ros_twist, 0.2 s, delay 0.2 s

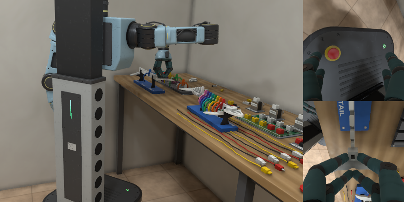R 319 -214 871, -18 -14 -97, 76 -65 -5, 12, tips 18 -15 130, 19 13 131, -19 4 130, -19 -7 130. L 126 108 345, 19 -49 -85, -5 -87 49, 112, tips 19 66 131, 19 -66 131, -19 -66 131, -19 66 131. Base. Camera -1116 -833 1173, 87 41 -27, 44 -90 5

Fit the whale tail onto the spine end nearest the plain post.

right_twist: {linear: {x: -0.001, y: 0.001, z: -0.015}, angular: {x: 0.00, y: 0.00, z: 0.00}}
right_gripper: {position: 0.000}
right_thumb: {thumb_x: 0.000, thumb_y: 0.000, thumb_z: 0.000}
right_index: {index_x: 0.000, index_y: 0.000, index_z: 0.000}
right_middle: {middle_x: 0.000, middle_y: 0.000, middle_z: 0.000}
right_ring: {ring_x: 0.000, ring_y: 0.000, ring_z: 0.000}
left_twist: {linear: {x: 0.000, y: 0.000, z: 0.000}, angular: {x: 0.00, y: 0.00, z: 0.00}}
left_gripper: {position: 0.112}
left_thumb: {thumb_x: 0.000, thumb_y: 0.000, thumb_z: 0.000}
left_index: {index_x: 0.000, index_y: 0.000, index_z: 0.000}
left_middle: {middle_x: 0.000, middle_y: 0.000, middle_z: 0.000}
left_ring: {ring_x: 0.000, ring_y: 0.000, ring_z: 0.000}
cmd_vel: {linear: {x: 0.000, y: 0.000}, angular: {z: 0.00}}
